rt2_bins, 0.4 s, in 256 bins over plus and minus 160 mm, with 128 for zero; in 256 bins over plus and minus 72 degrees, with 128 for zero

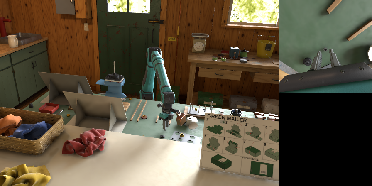R 826 293 32, 0 0 -100, -88 48 0, 25. Base. Camera 2325 427 967, -89 -20 -41, -22 97 2

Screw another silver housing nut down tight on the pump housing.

0 128 128 117 128 128 128 196 128 128 128
